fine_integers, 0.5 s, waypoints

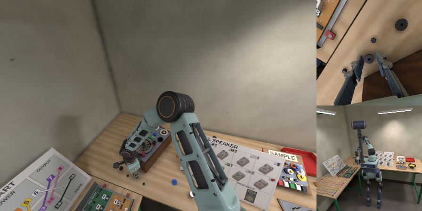R 262 395 822, 0 0 -100, 61 79 0, 36. Base. Head 17 35. Camera 5 160 1575, 79 23 -57, 29 -96 0
26203,39498,82188,10087,29709,39,3578,0,0,0,2893,6034

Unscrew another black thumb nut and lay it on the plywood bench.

26216,39516,85579,12504,28769,36,3586,2,-15,-1,2893,6034
